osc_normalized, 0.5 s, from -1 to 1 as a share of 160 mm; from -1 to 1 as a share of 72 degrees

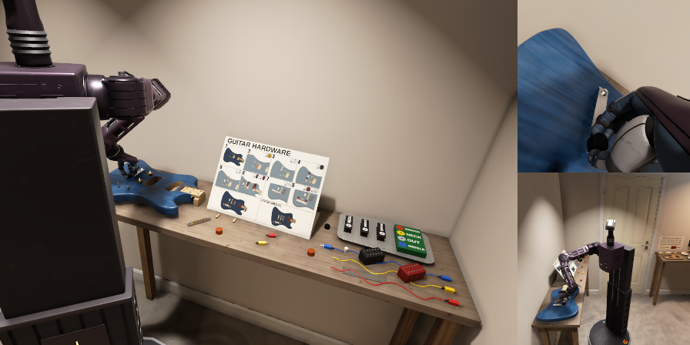R 474 -120 82, 0 0 -100, 61 -79 0, 13, tips 10 25 104, 21 50 105, 5 52 105, -8 33 50, -18 33 45. Base. Camera -713 -203 657, 83 -35 -44, -36 -93 7

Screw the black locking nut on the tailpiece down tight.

[0.001, 0.000, 0.004, -0.001, 0.001, -0.166, 0.58, -0.030, -0.092, 0.018, 0.013, 0.048, 0.011, -0.002, 0.060, 0.018, -0.002, 0.001, 0.003, -0.002, -0.007, 0.007, 0.000, 0.000, 0.000]
